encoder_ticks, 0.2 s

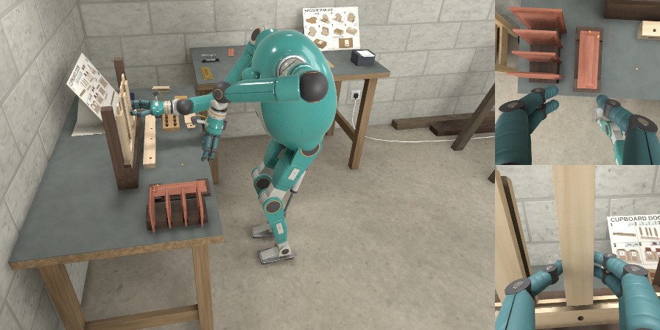R joints 51 4 -32 80 -56 -51 161, 686 -10 946, 100 -4 1, -4 -100 1, 33, tips 0 -25 144, 12 25 146, -12 25 146. L joints -23 108 34 124 -90 63 -49, 399 398 955, 29 1 -96, 0 -100 -1, 56, tips 0 37 146, 12 -36 147, -12 -36 146. Torso joints 453. Base. Camera 484 1562 1703, -16 -80 -57, -98 19 1
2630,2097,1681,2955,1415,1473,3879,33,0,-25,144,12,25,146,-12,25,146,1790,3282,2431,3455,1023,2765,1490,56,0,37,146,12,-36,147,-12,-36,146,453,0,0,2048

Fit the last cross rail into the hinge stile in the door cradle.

2617,2084,1693,2938,1384,1495,3894,18,0,1,134,12,4,139,-12,2,138,1791,3280,2432,3455,1023,2766,1489,56,0,37,146,12,-37,147,-12,-36,147,453,0,0,2048
